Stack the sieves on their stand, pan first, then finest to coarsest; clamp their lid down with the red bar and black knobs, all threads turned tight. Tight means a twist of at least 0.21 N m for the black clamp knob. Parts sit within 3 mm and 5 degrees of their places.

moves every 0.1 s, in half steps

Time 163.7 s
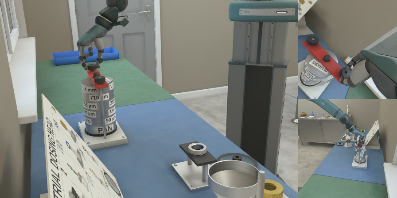C519 R448565534500600500409500458015t515526624i515567625m507545563e541465581

R500504500
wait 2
Rt500508498i501492498
R500502500t500501500i500499500
Rt500498500i500502500
Rt500496500i500504500
Rt500493500i500508500m500500502
Rt500481500i500520500m500499506
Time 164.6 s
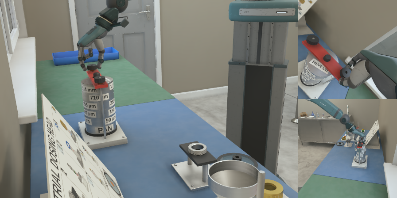C519 R448565534500600500409500458024t515520624i515574626m507544564e541466581

Ri500518500m500498507
Rm500499507
Rm499500505
hold
R508500504m500501502
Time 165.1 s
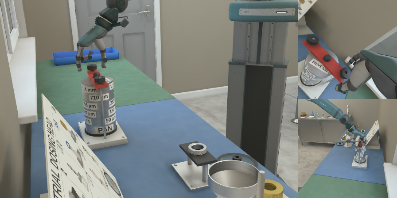C519 R448565534500600500409500458047t515505624i515589625m506543573e541466581

R530498513
R540496521m500500501
R525494527500502500500
R510498527
R511500524502502499500i500494500
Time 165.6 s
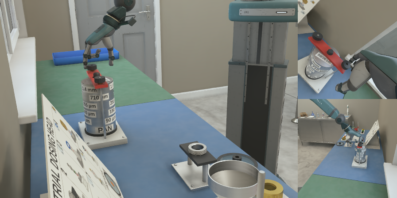C519 R454565539499600500409499459050t515504624i515595625m506543574e543458583

R520500520i500492501
R528500513i500490501
R532500501i502488501
R530500487500496500500i503487502
R522500476i504491501
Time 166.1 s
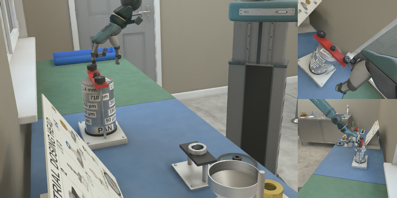C519 R460564542499600499409499459045t514504624i513584625m506543574e545454584

R515502464502494499500
R503502462502494499500i504501500
R490502471i503506500
R478502478500498500500i502508500
R474502486i500511500
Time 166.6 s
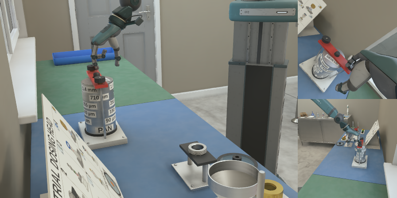C519 R459565535500600500410500456042t515505624i519580626m506543574e545456581

R470502498500502500500i500513500
R470502513i498512500
R475502524500504500500i496510499
R485500529500506500500i495504499
R497500528i496499500
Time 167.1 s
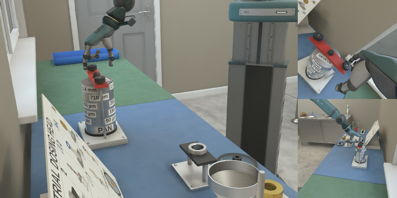C519 R454565539500600500409500459050t515505624i516596625m506543574e543459582

R511498524i498497500
R519500518500502500500i499495500
R527502511i500492501
R530500502500498500500i501490501
R528500488i503489502
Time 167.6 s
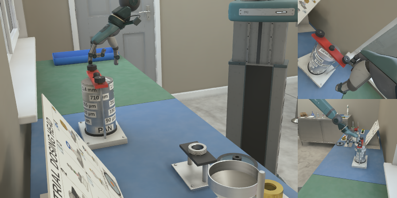C519 R459565543500600500408499460049t514505624i511594624m506543574e545455584

R524500475500494500500i504489502
R516502463i504493501
R506504458502492499500i504499501
R491502465i503504500
R479502476i502508500
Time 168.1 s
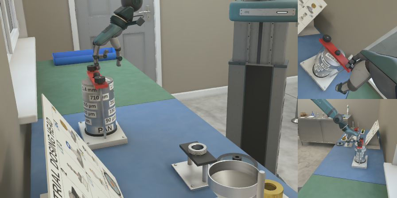C519 R461565535500600500410500456042t515504624i517579626m506543574e546455581

R472502487i501510500
R470502498500502500500i499513499
R469500511i499513499
R475500524500504500500i497511499
R485500532498506501500i496506499
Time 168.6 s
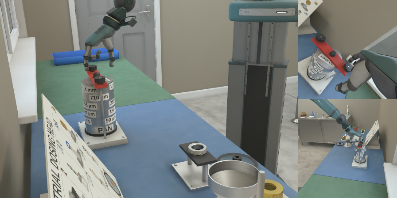C519 R454565537500600500409500458050t515505624i518595625m506543574e543460581

R498500530498506501500i496501499
R511500524i497497500
R518500517i498495500
R524500511i499493501
R528500503i501490502
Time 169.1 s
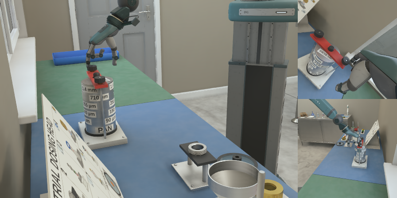C519 R457565542499600499408499460051t514505624i511598623m506543574e544456584

R529500490502496499500i503488502
R527502475502494499500i504488502
R518502462502492499500i505491501
R506504455i504497501
R492504462500494500500i503503501
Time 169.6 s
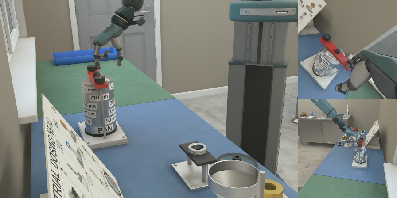C519 R461565537500600500410500457042t515504624i516579626m506543574e546455582

R485502477i502507501
R488502489i501509500
R492502496500500500500i499511499
Ri499511499
Ri499511499
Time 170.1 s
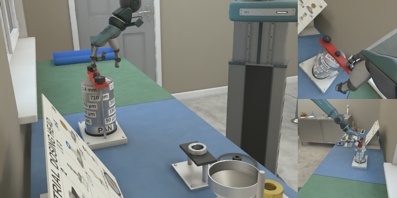C519 R460566534500600500410500456045t515505624i518586626m506543574e545457581

Ri498510499
hold
R488498501
R477498501500502500500i497505499
R471500507
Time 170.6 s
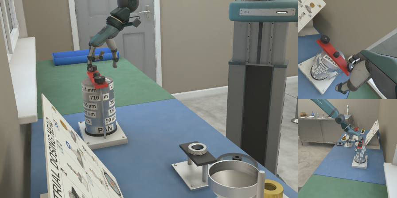C519 R457565534500600500410500456049t515504624i517594625m506543574e544458581

R474500515500504500500i496502499
R484500523500506500500i497498499
R493500526i498496500
R503500527500504500500i499495500
R514500524i500494501
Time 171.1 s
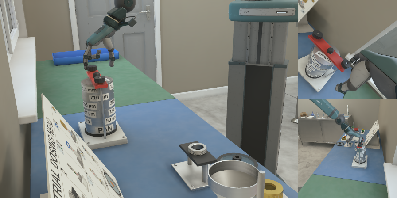C519 R455566540500600500409500460050t514505624i513596624m506543574e543459583

R523500516i501493501
R529500507i501492501
R528500496500498500500i503490502
R528500484500496500500i504490502
R522500471500494500500i504492501
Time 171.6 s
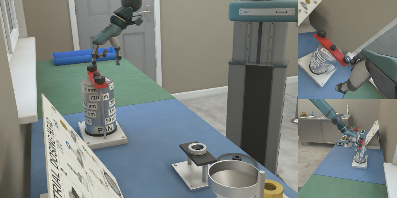C519 R460565542500600499408499460045t515505624i512585625m506543574e545454584

R512502461502492499500i504496501
R500504460i504502500
R486502468500496500500i503506500
R477502479i501510500
R472502490i500512500
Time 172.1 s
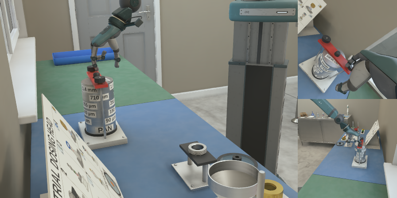C519 R459566534500600500410500456042t515505624i518580626m506543574e545457581

R462500501500502500500i500514500
R456500510500504500500i499513499
R466500513i498510499
Ri497501499
R499498498i497496500
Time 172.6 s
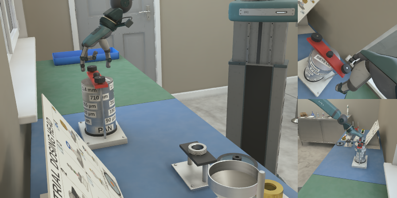C519 R452566536500600500409500458049t515505624i516593625m506543574e542462581

hold
hold
hold
R492500496t501508500i500491500
R486500493t500512500i500488500
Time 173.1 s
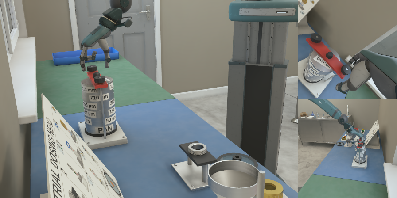C519 R451565535500600500409500458041t515508624i515585625m506543574e542463581

R482502491t500512500i500488500
R483500492t500511500i500488500
Rt500509500i500495500
R499500498t500507500i500495500
Rt500502500i500496500
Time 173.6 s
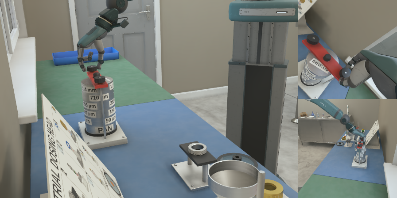C519 R448566533500600500409500458020t515523624i515573625m506543574e541466581

Rt500510500i500488500
Rt501503499i501495499
Rt501509498i501492498m500500497
Rt502514496i502488496
Rt502515496i502487496m500500497
Rt502516496i502486496m500500497
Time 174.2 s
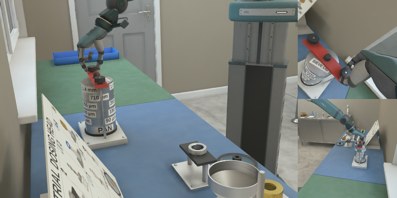C519 R448566534500600500409500458014t515526624i516567625m506543571e541466581

Rm500500497
Rm500500497
Rm500500497
Rt501507498i501493498m500500502
Rt500496500i500504500m500500504
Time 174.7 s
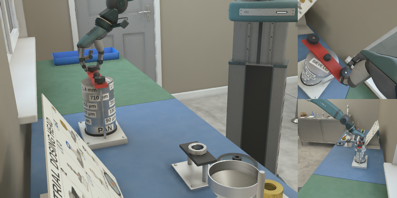C519 R448566534500600500409500458015t515525624i516567625m506543569e541466581

Rt498496500i502505500m500500505
Rt492498500i507503500m500501504
Rt486503500i513497500
Rt484508500i515492500m500500502
Rt489509500i510492500m500500502
